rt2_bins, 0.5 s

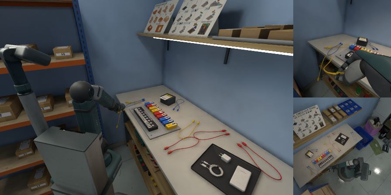R 490 79 102, 30 48 -82, 86 -51 2, 2, tips 16 33 125, 16 56 126, 7 45 63. Base. Camera -438 -438 742, 86 25 -45, 26 -96 -3

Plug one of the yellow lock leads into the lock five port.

0 128 128 128 128 128 128 255 128 128 128 128 128 128 128 128 128 128 128 128
